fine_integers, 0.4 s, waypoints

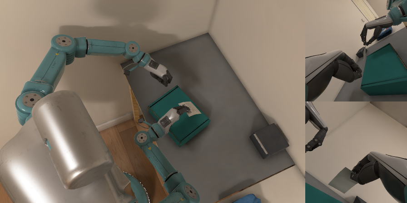R 517 -17 176, 88 -10 -47, 46 -13 88, 0, tips 15 40 123, 21 50 125, 4 53 124. L 558 142 152, 15 -39 -91, -34 84 -42, 0, tips 15 -41 124, 21 -51 125, 4 -49 125. Base. Camera 89 -273 1254, 30 32 -90, 73 -68 0
51671,-1675,17619,17002,13952,9177,0,1540,4011,12348,2099,5043,12540,397,5330,12371,55802,14168,15204,-5650,29383,-6535,0,1457,-4079,12381,2111,-5071,12530,381,-4901,12503,0,0,0

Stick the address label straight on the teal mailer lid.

50789,1884,16149,16933,14070,9388,9,1807,4832,12081,2032,4308,12214,425,5087,12309,55809,14166,15198,-5651,29383,-6540,0,1570,-4392,12357,2143,-4875,12448,388,-4853,12481,6,-1,0
